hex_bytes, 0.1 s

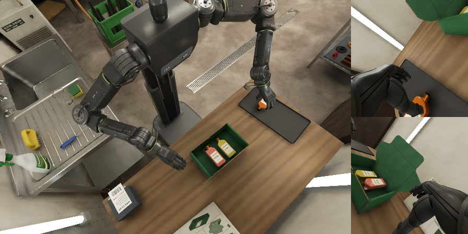R -74 773 148, 29 94 -17, 81 -34 -48, 81, tips 13 -11 103, 18 89 104, 4 90 105, -11 90 102, -24 88 86. L 410 850 465, 12 99 7, -53 0 85, 64, tips 12 -1 104, 18 -78 105, 3 -78 105, -11 -78 102, -24 -79 90. Base. Camera 945, -9 90 43, 99 10 0

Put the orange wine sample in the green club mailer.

8008008008008008000008008008008008008008008008008008008008008008007197F984B7EF80E731330800800800800800800800800800800800800800800800800800800
